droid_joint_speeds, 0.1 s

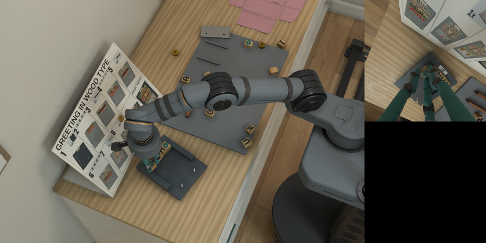R joints 6 -43 59 53 -23 80 119, 607 287 69, 0 1 -100, 97 -24 0, 27. Torso joints 724. Base. Camera 142 825 1644, 24 -40 -88, -91 -41 -6

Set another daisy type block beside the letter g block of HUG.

[0.04, -0.04, 0.03, 0.03, 0.03, -0.09, 0.04, 0.84, 0.000, 0.000, 0.000, 0.00]
